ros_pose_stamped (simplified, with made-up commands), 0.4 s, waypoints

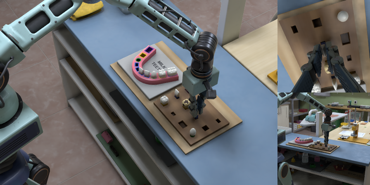R 545 -297 63, 0 0 -100, -98 21 0, 11. Base. Camera -233 -851 1239, 45 48 -76, 71 -70 -2
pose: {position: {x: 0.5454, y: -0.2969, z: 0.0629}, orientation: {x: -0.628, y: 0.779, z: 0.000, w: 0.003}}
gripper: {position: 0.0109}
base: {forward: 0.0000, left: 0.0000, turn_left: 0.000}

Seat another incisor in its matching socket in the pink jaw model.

pose: {position: {x: 0.5464, y: -0.2676, z: 0.1185}, orientation: {x: -0.615, y: 0.789, z: 0.001, w: 0.001}}
gripper: {position: 0.0001}
base: {forward: -0.0002, left: 0.0000, turn_left: 0.000}
